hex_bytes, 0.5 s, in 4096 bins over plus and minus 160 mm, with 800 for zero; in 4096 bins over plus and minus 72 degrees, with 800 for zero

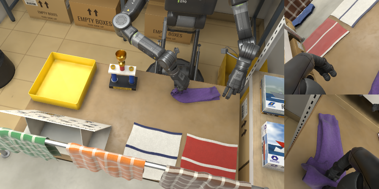R 210 1130 770, -11 99 4, 91 12 -40, 4, tips 16 31 125, 24 50 126, 8 51 126, -10 43 56, -22 42 51. L 435 1046 692, 0 100 0, 41 0 91, 44, tips 15 -17 124, 24 -76 125, 6 -76 125, -10 -40 66, -21 -39 59. Base. Camera 1173, 1 84 54, 100 -1 0

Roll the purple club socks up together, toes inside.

7FD7568D36937FC895FFF8008008008008008008008008008008008008008008008047FF7FF8008008008A1800800800800800800800800800800800800800800800800800800
